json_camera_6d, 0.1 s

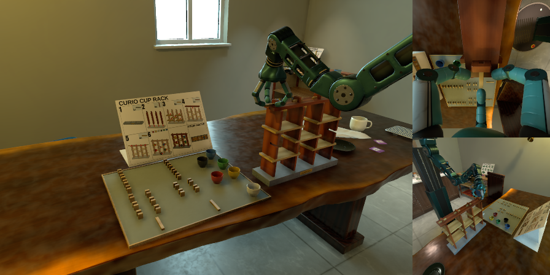R 229 -116 1013, -2 92 39, -2 39 -92, 42, tips 0 -29 136, 25 15 136, -25 15 136. Base. Camera 605, 2 -92 -39
{"arm": {"position": [0.229, -0.116, 1.013], "rotation": [1.000, 0.023, -0.012, -0.020, 0.389, -0.921], "gripper": 0.042, "thumb": [0.000, -0.029, 0.136], "index": [0.025, 0.015, 0.136], "middle": [-0.025, 0.015, 0.136]}, "base": [0.000, 0.000, 0.000]}

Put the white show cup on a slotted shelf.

{"arm": {"position": [0.229, -0.116, 1.013], "rotation": [1.000, 0.023, -0.013, -0.021, 0.389, -0.921], "gripper": 0.044, "thumb": [0.000, -0.030, 0.136], "index": [0.026, 0.015, 0.136], "middle": [-0.026, 0.015, 0.136]}, "base": [0.000, 0.000, 0.000]}
